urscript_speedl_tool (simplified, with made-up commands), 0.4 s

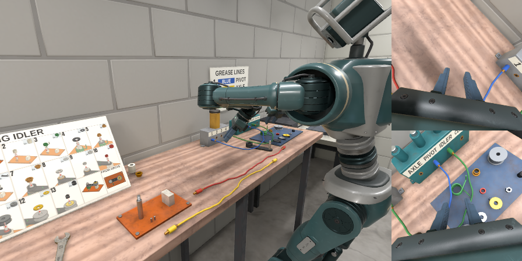R 441 337 1260, -13 83 55, 97 0 23, 36. L 138 338 981, -58 81 8, 12 -1 99, 33. Base. Camera 451, -1 29 96, 100 3 0

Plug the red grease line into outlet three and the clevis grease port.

right: speedl(in_tool([-0.149, -0.026, -0.103, -0.27, -0.02, 0.41]), a=5)
right: rq_move(172)
left: speedl(in_tool([0.045, -0.232, 0.034, 0.38, 0.01, -0.50]), a=5)
left: rq_move(179)
set_base([0.000, 0.000, 0.000])
